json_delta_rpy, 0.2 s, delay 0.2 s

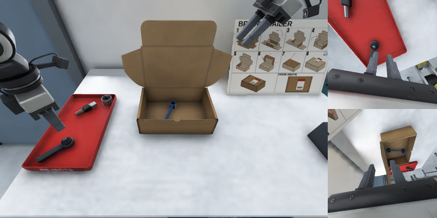R 581 -241 1060, 0 50 -87, -100 0 0, 38. L 361 280 928, 0 0 -100, -67 -74 0, 21. Base. Head 0 45. Camera 121 0 1222, 70 0 -71, 0 -100 0

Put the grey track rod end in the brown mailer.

{"left": {"position": {"x": -0.3, "y": 2.3, "z": -0.3}, "rotation": {"roll": 0.0, "pitch": 0.1, "yaw": -0.3}}}
